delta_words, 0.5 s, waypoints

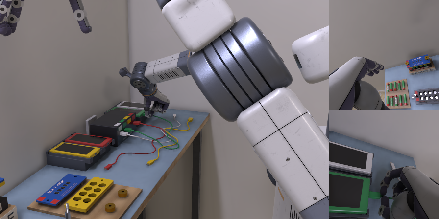R -50 504 1410, -15 98 13, 63 -1 78, 0, tips 16 41 106, 24 55 109, 7 45 63, -10 43 56, -22 42 50. L -183 75 635, 0 100 0, 100 0 4, 96, tips 15 12 123, 21 -106 124, 4 -106 125, -13 -107 122, -28 -104 102. Base. Camera 1337, 0 32 95, 100 0 0

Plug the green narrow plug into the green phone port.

R left 16 up 2 away 3 ccw 1 tipleft 1 open 1t503508495i496490494m500500501r500500500l500500500 L left 5 down 2 away 3 tipaway 0
